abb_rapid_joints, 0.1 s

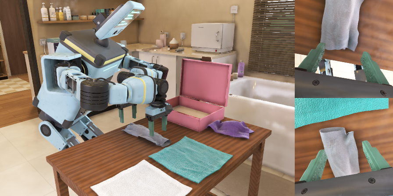R joints 121 45 -95 110 -94 85 -86, 491 -205 793, -1 -1 -100, -49 -87 1, 70. L joints 108 -5 -88 109 77 -98 83, 305 -99 793, -1 0 -100, -49 -87 0, 70. Torso joints 316. Base. Camera 754 -1196 1287, -28 91 -31, 96 29 -3
T_ROB_R: MoveAbsJ [120.5,45.1,-95.0,109.5,-93.9,84.8,-85.7], vmax, fine, tool0;
T_ROB_R: g_MoveTo 69.5;
T_ROB_L: MoveAbsJ [107.8,-4.9,-87.5,108.7,77.4,-98.2,82.9], vmax, fine, tool0;
T_ROB_L: g_MoveTo 70.5;
Set_torso [315.6];
Set_base [0.0,0.0,0.0];

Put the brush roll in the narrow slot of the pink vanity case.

T_ROB_R: MoveAbsJ [120.2,44.0,-95.1,108.0,-94.1,84.6,-86.1], vmax, fine, tool0;
T_ROB_R: g_MoveTo 73.5;
T_ROB_L: MoveAbsJ [107.6,-3.8,-87.7,109.3,77.2,-97.9,82.4], vmax, fine, tool0;
T_ROB_L: g_MoveTo 73.5;
